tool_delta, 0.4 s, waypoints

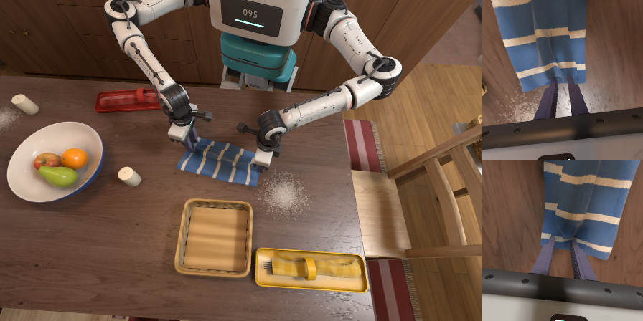R -173 740 414, 0 100 0, -29 0 -96, 32. L 87 740 328, 0 100 0, 29 0 96, 21. Base. Camera 754, 2 90 43, 100 -2 0

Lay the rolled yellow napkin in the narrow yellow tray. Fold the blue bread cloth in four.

R500496500501500500501 L500501500499500501501
